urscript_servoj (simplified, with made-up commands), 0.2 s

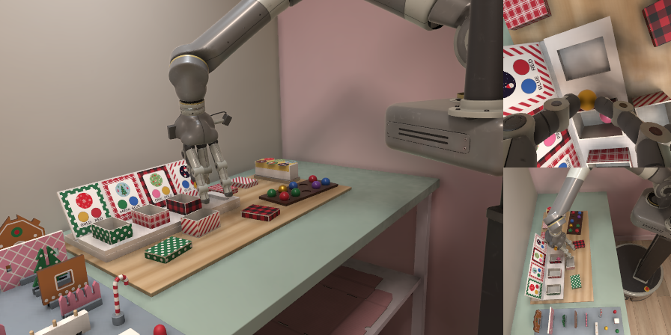R joints -22 56 44 90 -79 64 -118, 496 471 109, 22 -3 -98, -96 -21 -21, 16, tips 0 -20 176, 30 108 170, 0 19 178, -30 108 169. Torso joints 793. Base. Camera -497 637 371, 93 -29 -24, -31 -95 -5
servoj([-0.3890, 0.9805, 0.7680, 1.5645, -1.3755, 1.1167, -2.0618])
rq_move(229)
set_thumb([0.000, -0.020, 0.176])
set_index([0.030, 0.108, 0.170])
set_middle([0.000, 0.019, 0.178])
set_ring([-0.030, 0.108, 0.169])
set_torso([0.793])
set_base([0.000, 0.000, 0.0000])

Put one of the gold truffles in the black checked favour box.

servoj([-0.4242, 1.0255, 0.7990, 1.5278, -1.4266, 1.0846, -2.2300])
rq_move(254)
set_thumb([0.000, -0.016, 0.175])
set_middle([0.000, 0.012, 0.176])
